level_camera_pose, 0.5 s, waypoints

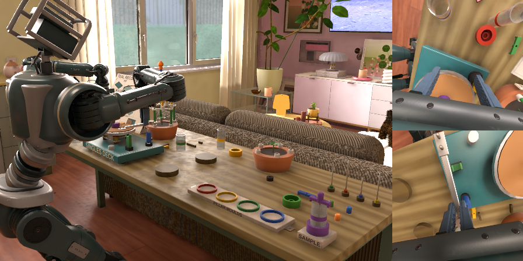R -216 409 1634, 1 100 -1, -63 1 78, 10. L -433 421 1826, 0 100 0, 64 0 77, 70. Base. Camera 562, 0 26 96, 100 0 0
R446602659501600499437501578010 L392605707500600500564500577070 B500500500

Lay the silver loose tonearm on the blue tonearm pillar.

R442605661500600500434500575000 B499500500
